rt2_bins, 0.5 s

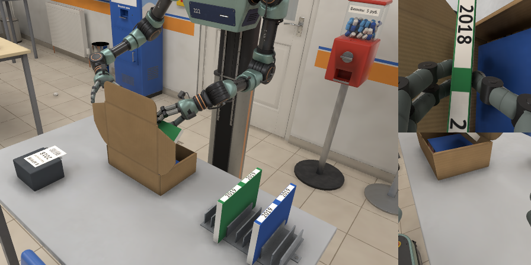R 432 -298 136, 39 84 -38, 91 -41 4, 126, tips 0 -75 146, 12 74 147, -12 74 147. L 507 82 174, 68 -56 -47, -58 -1 -81, 11, tips 0 13 145, 12 -16 146, -12 -15 147. Base. Camera 1245 815 732, -70 -52 -49, -62 78 6

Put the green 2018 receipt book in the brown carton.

0 128 128 128 128 128 128 0 128 128 128 128 128 128 128 128 128 134 128 97 130 125 128 255 128 128 128 128 128 128 128 128 128 128 128 128
